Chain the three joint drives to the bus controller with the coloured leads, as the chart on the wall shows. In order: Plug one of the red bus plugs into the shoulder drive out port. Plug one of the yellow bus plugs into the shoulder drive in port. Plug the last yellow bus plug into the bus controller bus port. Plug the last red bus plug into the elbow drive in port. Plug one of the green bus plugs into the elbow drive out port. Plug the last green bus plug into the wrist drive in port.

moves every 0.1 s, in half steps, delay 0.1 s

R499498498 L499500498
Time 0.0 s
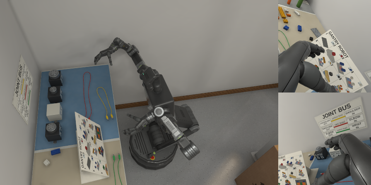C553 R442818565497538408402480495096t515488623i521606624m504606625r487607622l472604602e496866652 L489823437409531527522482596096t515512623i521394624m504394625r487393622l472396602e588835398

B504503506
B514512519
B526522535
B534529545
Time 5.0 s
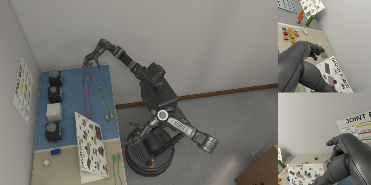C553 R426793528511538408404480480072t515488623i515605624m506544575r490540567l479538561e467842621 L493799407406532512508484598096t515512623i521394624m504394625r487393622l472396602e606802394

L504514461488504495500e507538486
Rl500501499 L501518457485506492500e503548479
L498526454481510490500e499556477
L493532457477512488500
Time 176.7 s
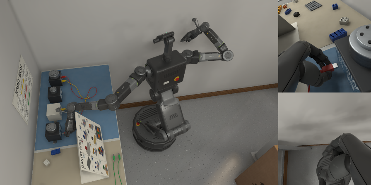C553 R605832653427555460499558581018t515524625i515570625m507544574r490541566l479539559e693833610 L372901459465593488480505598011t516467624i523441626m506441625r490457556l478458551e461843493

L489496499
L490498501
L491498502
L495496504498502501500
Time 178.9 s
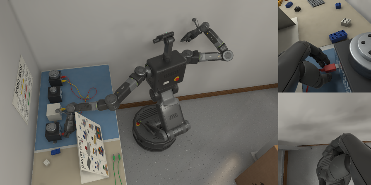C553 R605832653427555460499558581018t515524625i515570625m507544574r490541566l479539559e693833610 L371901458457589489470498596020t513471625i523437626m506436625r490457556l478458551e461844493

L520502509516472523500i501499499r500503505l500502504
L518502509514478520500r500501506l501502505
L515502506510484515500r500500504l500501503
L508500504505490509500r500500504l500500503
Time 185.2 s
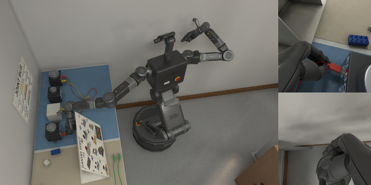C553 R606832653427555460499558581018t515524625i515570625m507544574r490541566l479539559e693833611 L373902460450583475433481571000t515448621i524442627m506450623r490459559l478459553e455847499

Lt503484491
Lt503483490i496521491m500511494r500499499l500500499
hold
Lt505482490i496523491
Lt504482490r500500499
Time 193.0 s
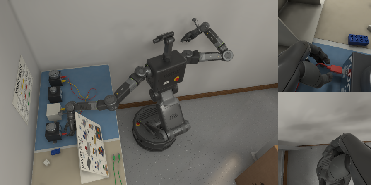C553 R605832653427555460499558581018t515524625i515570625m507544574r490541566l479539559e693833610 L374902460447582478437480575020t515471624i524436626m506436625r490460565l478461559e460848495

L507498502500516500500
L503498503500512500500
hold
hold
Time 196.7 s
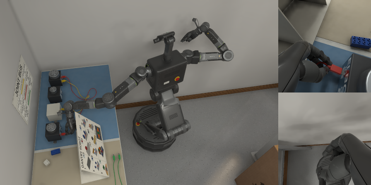C553 R606832653427555460499558581018t515524625i515570625m507544574r490541566l479539559e693833610 L373902460450582471429480567000t514453622i527445626m504452622r490457556l478458551e455848500

L475498511
L472498510
L471496512
L472498510
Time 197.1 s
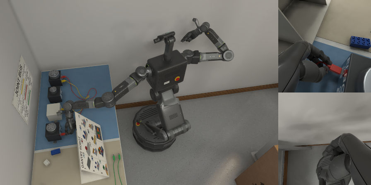C553 R606832653427555460499558581018t515524625i515570625m507544574r490541566l479539559e693833610 L372902460450582471428480567000t514452621i527443627m504451622r490457556l478458551e453848501

hold
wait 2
L475498511
L475498513
L473498515
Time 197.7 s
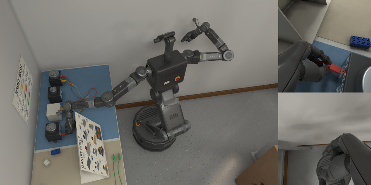C553 R606832653427555460499558581018t515524625i515570625m507544574r490541566l479539559e693833610 L372902460451582471428480566000t514451621i527442627m504451622r490457556l478458551e452847502

L473498515
L473498515
L474498516
hold
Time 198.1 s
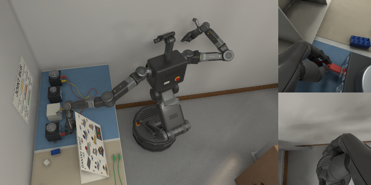C553 R606832653427555460499558581018t515524625i515570625m507544574r490541566l479539559e693832610 L372902460451582471428480566000t514450621i527441627m504451622r490457556l478458551e452847502

hold
L475498513501506502500
hold
hold
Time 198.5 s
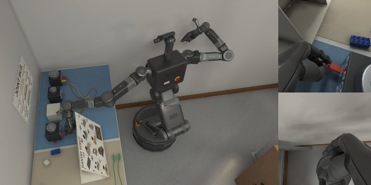C553 R606832653427555460499558581018t515524625i515570625m507544574r490541566l479539559e693832610 L372902460451582471427480566000t515449620i527440628m504452622r490457556l478458551e452847502

hold
L473498515
L472498516
L470498517
L470498517
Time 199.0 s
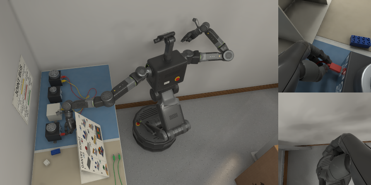C553 R606832653427555460499558581018t515524625i515570625m507544574r490541566l479539559e693832610 L371902460451582471427480566000t515449620i528440628m504452622r490457556l478458551e451847503

L472498516
L470498514
hold
hold
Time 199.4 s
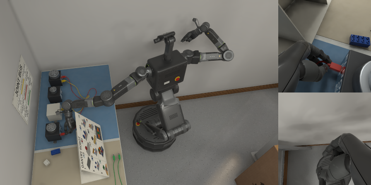C553 R606832653427555460499558581018t515524625i515570625m507544574r490541566l479539559e693832610 L371902461451582470427480565000t515448620i528439628m504453622r490457556l478458551e451847504

Lt504479487i491529488
hold
hold
L482500510
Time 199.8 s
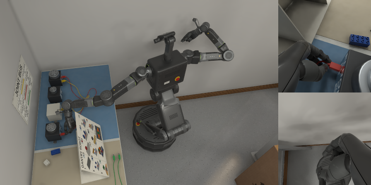C553 R606832653427555460499558581018t515524625i515570625m507544574r490541566l479539559e693832610 L370901461451582471427480565000t515447619i526437628m504453622r490457556l478458551e450847504

L490500506500506503500
L494498502498502501500
L500498500
L504496499500500500500
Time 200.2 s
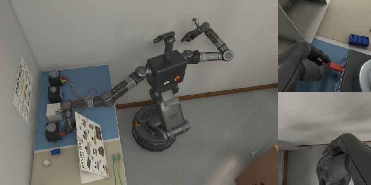C553 R606832653427555460499558581018t515524625i515570625m507544574r490541566l479539559e693833610 L371902461451582470427480566000t515447619i526437628m504454622r490457556l478458551e451847503

L510496497
hold
L507496499500500500500
L501494502
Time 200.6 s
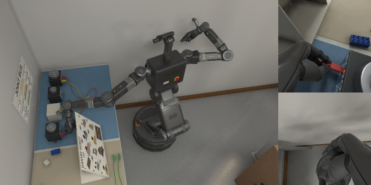C553 R605832653427555460499558581018t515524625i515570625m507544574r490541566l479539559e693833610 L371902461451582471427480566000t515448620i526439628m504455621r490457556l478458551e453847501

L498494501
L496496501
L496496501
hold
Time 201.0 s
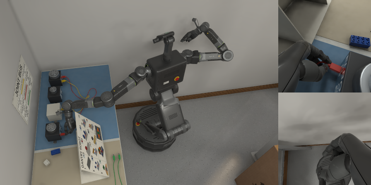C553 R606832653427555460499558581018t515524625i515570625m507544574r490541566l479539559e693833610 L371902460451582471427480565000t515448620i526439628m504455621r490457556l478458551e452847502

L497496503
hold
L497496503
hold
Lt504483490i494524491m501506496
L498496504t501501499i497511496m501494501r500502503l500500502
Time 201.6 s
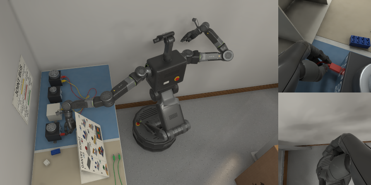C553 R606832653427555460499558581018t515524625i515570625m507544574r490541566l479539559e693833610 L371902460451582470427480565000t515448620i526439628m504455621r490457556l478458551e452847502

L500496503t500523504i498495498m502479504r500501505l501503505
L500496503t500531505i496488498m502473505r500502506l501502505
L503496503t500535505i497489497l500501503
Lt502533504i498490499m501487501r500500502l500500502
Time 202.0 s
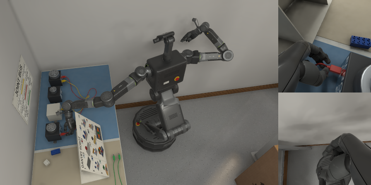C553 R606832653427555460499558581018t515524625i515570625m507544574r490541566l479539559e693833610 L371901460451582470427480565017t514465623i525433626m505434625r490459561l479461556e452847502

L504494505t500511501i499496500r500500502l500500502
L505486506t500499500m501498500r500500502
L509468511t500494500r500500502l500500502e511498485
L511448517t500495500r500500502e519494482
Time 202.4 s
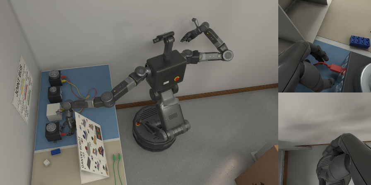C553 R605832653427555460499558581018t515524625i515570625m507544574r490541566l479539559e693833610 L372900461451582470427480565042t515483624i523426626m506427625r490459564l478461558e453846501

L512438524e516492482
L511440522l501500501e514490486
L508456516
L505476509
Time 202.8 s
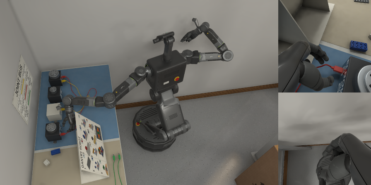C553 R606832653427555460499558581018t515524625i515570625m507544574r490541566l479539559e693833610 L374889465451582471427480566038t515480625i523426626m506426625r490459565l479461559e456845498

hold
hold
hold
L492494528503506500500t500498500i500501500m500501500
L484490555506516501500t500491498i500505499m500504499r500500499l500500499
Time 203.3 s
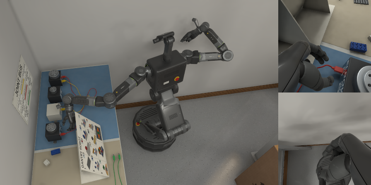C553 R605832653427555460499558581018t515524625i515570625m507544574r490541566l479539559e693833610 L374888465451582471427480565038t515480625i523426626m506427625r490459566l479461560e457844497

L474484584508524504500t500498500i501503500m500502500r500500501l500501500
L470482601511530504500t500494499i500504499m500503499r500501500l500500499e495504504
L465480608511532504500t501488497i500506498m500506498r500500498l500500498e492506509
L463480612513534503500t500498500i500501500m500501500r499500500l500499500e486504514
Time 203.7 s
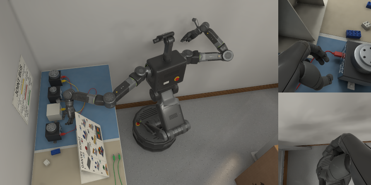C553 R606832653427555460499558581018t515524625i515570625m507544574r490541566l479539559e693833610 L370885479446582482437475574031t515475624i524430625m506429625r490460566l479461559e456844498

L465480610513532503500t500505501i500498501r500500501l500500501e483498517
L466480609513532503500e480496519
L469480609511534504500e481496518
L474478613511534504500e484498518
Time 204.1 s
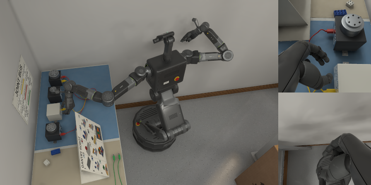C553 R605832653427555460499558581018t515524625i515570625m507544574r490541566l479539559e693833610 L362882502443582501456468584029t515475624i523431625m507431625r490460566l478461559e452844501

L487474615511534504500e487498513
L498472613511536504500e492500509
L505472613510536502500
L508470613510536502500
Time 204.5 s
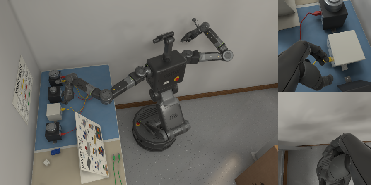C553 R605832653427555460499558581018t515524625i515570625m507544574r490541566l479539559e693833610 L359878525444580521477460589031t515476624i523430625m507430625r490460566l478461560e449843505

L508470613508536501500
L510470614510536502500
L512470615510536502500
L517470614508536504500
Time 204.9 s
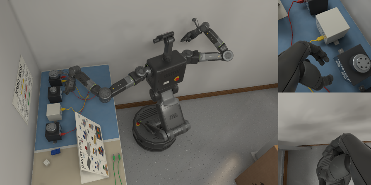C553 R605832653427555460499558581018t515524625i515570625m507544574r490541566l479539559e693833610 L361872547450577539500455589031t515476624i523430625m507430625r490460566l478461560e447842508

L526470609507536502500e487498522
L536468605507538502500e490502519
L547468604507538502500
L552468603507538505500
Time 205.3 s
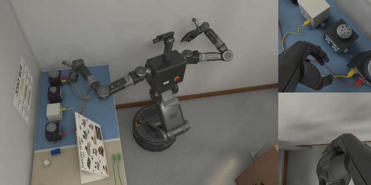C553 R605832653427555460499558581018t515524625i515570625m507544574r490541566l479539559e693833610 L366866570461574554522450584031t515476624i523430625m507430625r490460566l478461560e444841512

L555470600505538503500
L555468600505540503500
L556468599505538503500
L560470596505538503500
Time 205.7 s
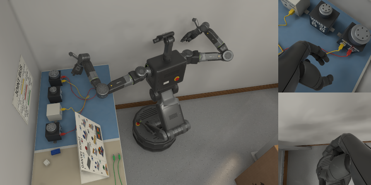C553 R606832653427555460499558581018t515524625i515570625m507544574r490541566l479539559e693833610 L378860590475571566545448573031t515476624i523430625m507430625r490460566l478461560e441839515

L568470591505540503500
L576472582504542505500
L584474573502542506500
L590476571501542504500
